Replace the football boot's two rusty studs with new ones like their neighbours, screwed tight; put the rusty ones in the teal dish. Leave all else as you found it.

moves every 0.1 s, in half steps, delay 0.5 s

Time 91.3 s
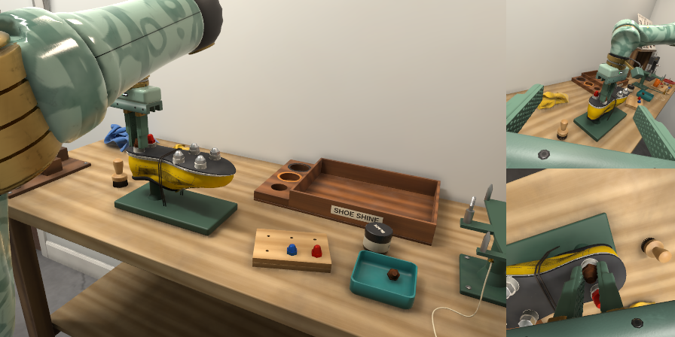C523 R439574444500600500414500551022e478505384 L371537449597507523523500403110e297578385

R500500500500608502500
R500500500500620502500
R500500500500620502500
R500500498502618502500
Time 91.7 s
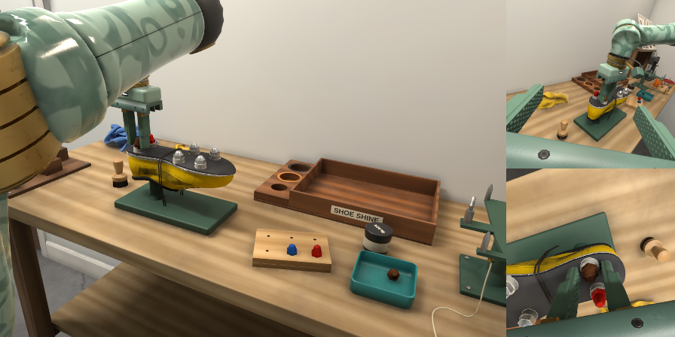C523 R439574444500600501415500552027e478506384 L371537449597507523523500403110e297578385

R500500498502620502500
R500498498500620502500
R500498500500620502500
R500500500502620502500
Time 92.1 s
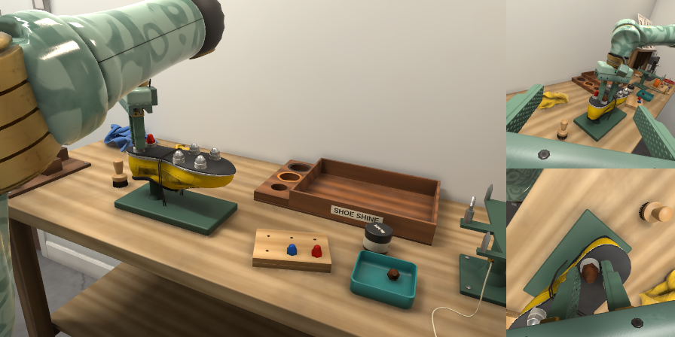C523 R439574444500600500485500599027e478507384 L371537449597507523523500403110e297578385

R500500498502620502500e506514500
R500498498500620502500
R500500500500618502500
R500500500502620502500
